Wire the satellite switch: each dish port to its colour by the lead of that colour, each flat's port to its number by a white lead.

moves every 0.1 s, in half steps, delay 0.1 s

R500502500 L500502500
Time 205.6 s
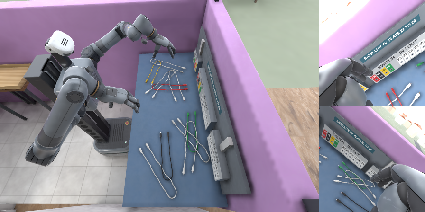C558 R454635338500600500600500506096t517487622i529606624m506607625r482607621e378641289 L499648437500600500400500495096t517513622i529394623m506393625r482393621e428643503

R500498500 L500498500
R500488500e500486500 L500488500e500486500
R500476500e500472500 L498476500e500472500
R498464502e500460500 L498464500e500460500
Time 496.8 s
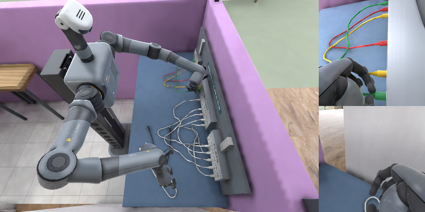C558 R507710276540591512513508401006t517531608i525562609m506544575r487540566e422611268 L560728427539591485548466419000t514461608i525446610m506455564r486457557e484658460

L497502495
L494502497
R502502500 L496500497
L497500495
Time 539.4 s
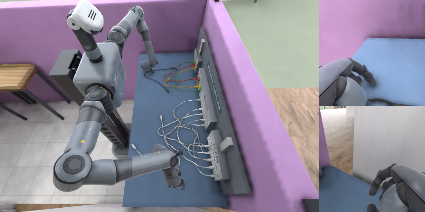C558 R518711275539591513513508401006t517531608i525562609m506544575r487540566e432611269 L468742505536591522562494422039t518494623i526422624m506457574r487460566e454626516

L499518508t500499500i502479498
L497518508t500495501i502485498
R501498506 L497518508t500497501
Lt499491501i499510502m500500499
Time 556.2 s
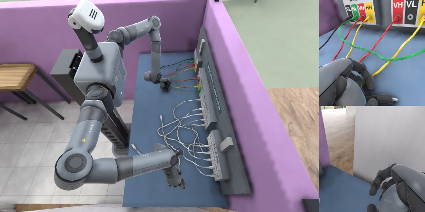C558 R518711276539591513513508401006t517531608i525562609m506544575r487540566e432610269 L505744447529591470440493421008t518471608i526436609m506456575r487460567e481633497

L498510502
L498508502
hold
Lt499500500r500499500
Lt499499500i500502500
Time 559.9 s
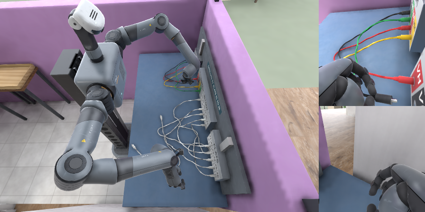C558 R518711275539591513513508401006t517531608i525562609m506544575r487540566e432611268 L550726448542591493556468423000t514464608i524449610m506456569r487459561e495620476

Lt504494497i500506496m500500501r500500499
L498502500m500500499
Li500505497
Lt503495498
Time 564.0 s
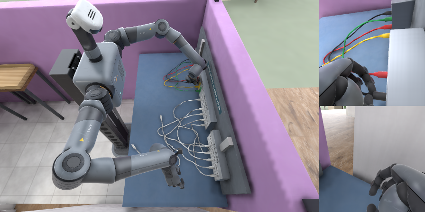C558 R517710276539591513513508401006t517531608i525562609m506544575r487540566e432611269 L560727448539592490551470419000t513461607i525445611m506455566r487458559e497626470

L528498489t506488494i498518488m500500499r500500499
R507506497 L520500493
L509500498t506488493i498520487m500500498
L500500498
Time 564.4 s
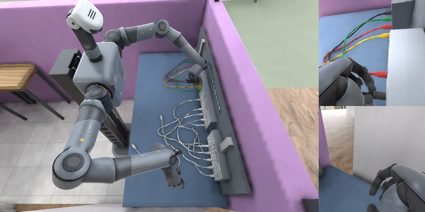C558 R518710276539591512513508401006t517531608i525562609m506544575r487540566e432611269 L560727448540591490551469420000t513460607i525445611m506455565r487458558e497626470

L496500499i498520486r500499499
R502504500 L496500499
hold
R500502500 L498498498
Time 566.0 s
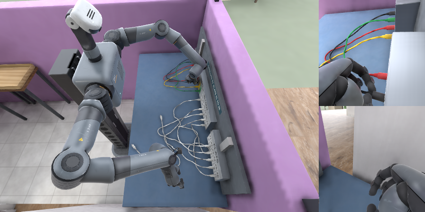C558 R517710276540591513513508401006t517531608i525562609m506544575r487540566e432611269 L561727448541591493555469422000t512458605i525444611m506455564r486457557e497627469

L536500480
R509508496 L536496480
L532492483
L531490487
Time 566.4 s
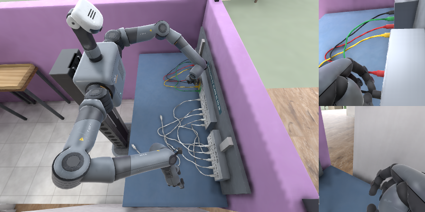C558 R517710276539591512513508401006t517531608i525562609m506544575r487540566e432611269 L561727447541591493555469422000t513457606i525443611m506455564r486457557e498627468

R509508498 L532490492
L531492496
L531494500
L520494502
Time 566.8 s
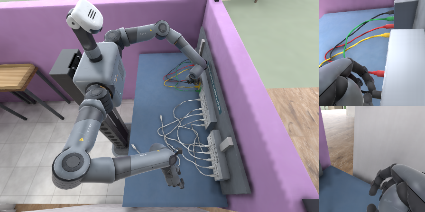C558 R517710276539591512513508401006t517531608i525562609m506544575r487540566e432611269 L561727447541591492555469422000t513457606i525443611m506455564r486457557e498627469

L508496501500502498500
R508506499 L498498502
R506506501 L489498502
L490498498e498482502
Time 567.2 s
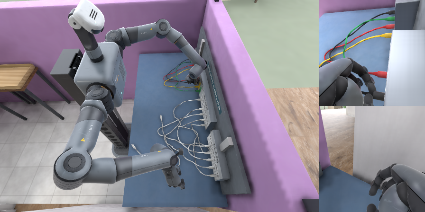C558 R518711276539591512513508401006t517531608i525562609m506544575r487540566e432611268 L561727448542590492554468422000t513460607i525445611m506455564r486457557e497626470

R498502500 L492498499500500500500e498486500
R498500500 L492498499e497494504
hold
Lt506486492m500500499
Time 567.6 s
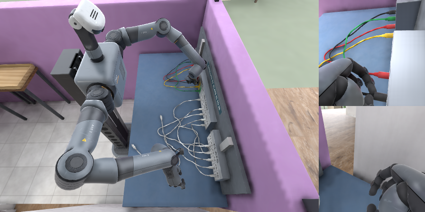C558 R519711276539591512513508401006t517531608i525562609m506544575r487540566e432611268 L560727448542590492554468422000t513461607i524447611m506455564r486457557e497624471

L494496499t505491495i499512490m500500502r500501502
L496496499t504501499i500500495m500501507r500501505
L496494499t504508501i501492498m500500508r500503507
R496502499 L496490499t504508501i501491499m500500506r500502507
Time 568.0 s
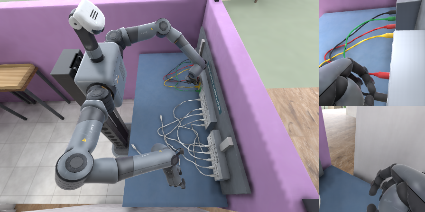C558 R519711276539591512513508401006t517531608i525562609m506544575r487540566e432611269 L560727448542591492554468422000t514463607i525445609m506456569r487458560e497625471

R496502497 L484476497t503507500i501492500m500500505r500501505
L467464490500498500500t500503500i500497500
L443466465504484501500
L426478439506470501500t499499500i500501500
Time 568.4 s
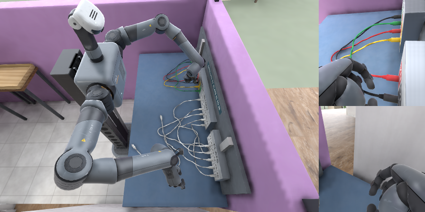C558 R519711276539591513513508401006t517531608i525562609m506544575r487540566e432611269 L555721446542590493556468423007t518470608i525437609m506456575r487460567e496620473

L421490420508460503500t500499500
L425500411509454506500
L430506408509452506500
L432510408507452505500
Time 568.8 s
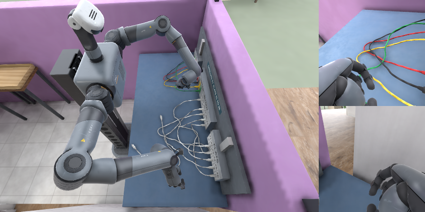C558 R518711276539591513513508401006t517531608i525562609m506544575r487540566e432611269 L538718430540591511577474442006t517470608i525438609m506456575r487460567e498618465

R500502502 L432512408507452505500
L432512408507452507500e508530434
L436514409505452507500e505534440
L438516407505452507500
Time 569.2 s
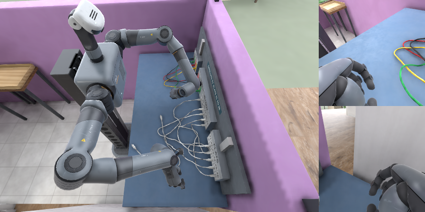C558 R518711276539591512513508401006t517531608i525562609m506544575r487540566e432611269 L523720410528591529594480471006t517469608i525438609m506456575r487460567e501625451

L438520407504452509500
L438522409502452509500
L439524409501452508500
L441528410501452508500
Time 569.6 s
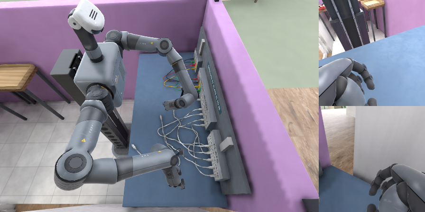C558 R518711276539591513513508401006t517531608i525562609m506544575r487540566e432611269 L509724391510591539599486506006t517469608i525438609m506456575r487460567e500635439

L441534410501452508500
L447538415501452508500
L461540438499464506500
L475540461498480502500
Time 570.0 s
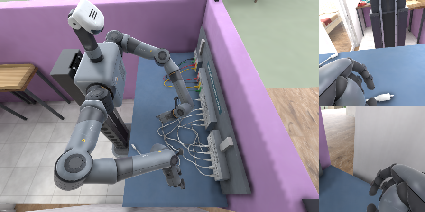C558 R518711276539591513513508401006t517531608i525562609m506544575r487540566e432611269 L496731372490591541591492540006t517469608i525438609m506456575r487460567e497647430

L487526481498492500500
L497510495
hold
hold
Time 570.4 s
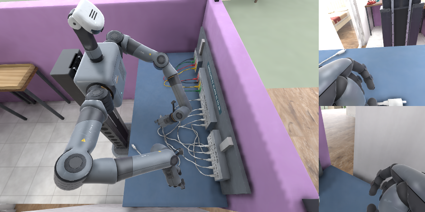C558 R518711276539591513513508401006t517531608i525562609m506544575r487540566e432611269 L494735368487591539589493545006t517469608i525438609m506456575r487460567e495652427

hold
hold
L502502502
hold
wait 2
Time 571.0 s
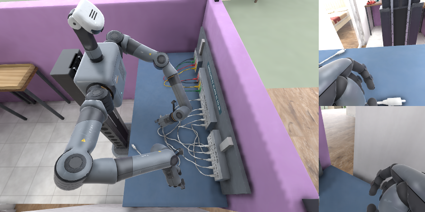C558 R518711276539591513513508401006t517531608i525562609m506544575r487540566e432611269 L494735369487591539589493545006t517469608i525438609m506456575r487460567e495651428

L497518514
L493532525500502502500
L493544525
L495548517
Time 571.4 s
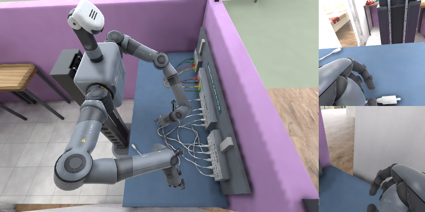C558 R518711276539591513513508401006t517531608i525562609m506544575r487540566e432611269 L493739372487591539589494544006t517469608i525438609m506456575r487460567e495653429

L499538508
L498524502
L500512500
hold
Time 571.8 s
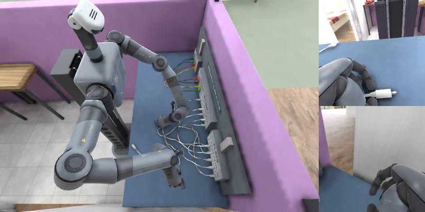C558 R518711276539591513513508401006t517531608i525562609m506544575r487540566e432611269 L493746373487591539589494544006t518470607i525438609m506456575r487460567e493657429

hold
Lt499499501i500503500
Lt499497501i500505500
L498506502
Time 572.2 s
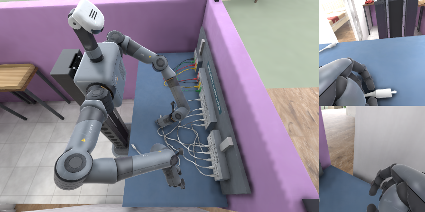C558 R518711276539591513513508401006t517531608i525562609m506544575r487540566e432611269 L493746373487591539589494544005t518469607i525439609m506456575r487460567e493658429

Lt499497501i500505500
Li500505500
Lt499498501i500505500
Lt499497501i500501500
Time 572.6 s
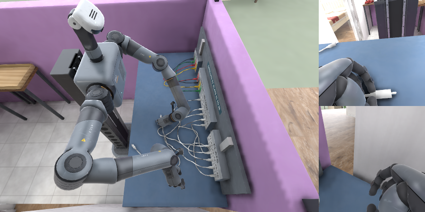C558 R518711276539591513513508401006t517531608i525562609m506544575r487540566e432611269 L493746373487591539589494544000t518467607i525446609m506456575r487460567e493657429

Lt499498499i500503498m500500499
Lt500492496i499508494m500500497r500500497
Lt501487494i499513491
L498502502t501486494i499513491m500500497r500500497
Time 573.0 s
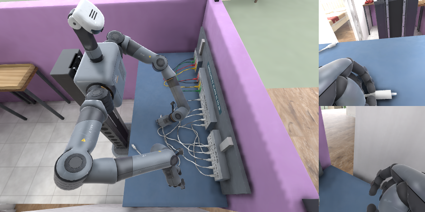C558 R518711276539591513513508401006t517531608i525562609m506544575r487540566e432611269 L493746374487591539589494544000t518466606i524447608m506456573r487460565e493658429

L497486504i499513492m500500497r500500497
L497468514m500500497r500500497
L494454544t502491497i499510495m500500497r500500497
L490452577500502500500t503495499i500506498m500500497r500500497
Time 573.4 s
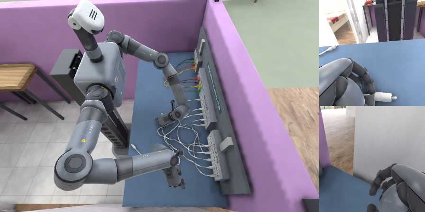C558 R518711275539591513513508401006t517531608i525562609m506544575r487540566e432611269 L492741376487591539590494544000t515464606i524449608m506456569r487460561e495655432

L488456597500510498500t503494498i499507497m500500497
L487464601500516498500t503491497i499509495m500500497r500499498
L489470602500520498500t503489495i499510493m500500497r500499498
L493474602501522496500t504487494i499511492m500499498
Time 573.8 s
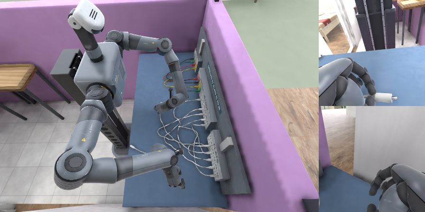C558 R518711276539591513513508401006t517531608i525562609m506544575r487540566e432611269 L490732396492592539593492537000t515465607i524450609m506456565r487459558e500643450

L499476604501526496500t504485493i499513491r500499499e497442560
L503476606501528496500t505484492i499514490e493444558
L507478605501532496500r500499499
L513478604499538494500
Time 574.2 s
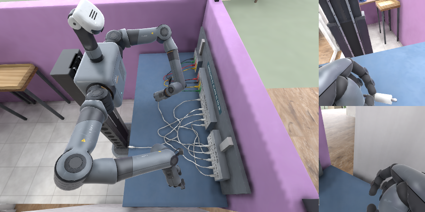C558 R518711276539591513513508401006t517531608i525562609m506544575r487540566e432611269 L490726418504592539598488518000t514463607i524450609m506455564r487458557e499631465

L528478599499546492500
L542480589498552491500
L562484562496560491500
L580486529494564491500
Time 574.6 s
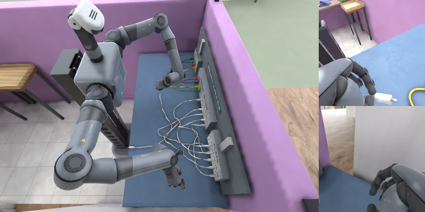C558 R518711276539591513513508401006t517531608i525562609m506544575r487540566e432611269 L498722438523592532597482484000t514463607i524450609m506455564r486458556e495621476

L589492492494560491500
L590498462495552493500
L586502441495544495500t505488494i499512491
L580506431495538495500t504491496i499509494m500500501r500500501
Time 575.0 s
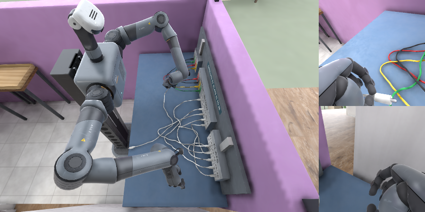C558 R518711276539591512513508401006t517531608i525562609m506544575r487540566e432611269 L517720434538592515581475447000t514463607i524450609m506455564r486458556e495617473

L573508426495534495500t504494498i499507496m500501502r500500502
L569510425494530497500t504497499i500505497m500501503r500501504
L568512421494526497500m500501504r500501504e514520434
L566514419494524497500
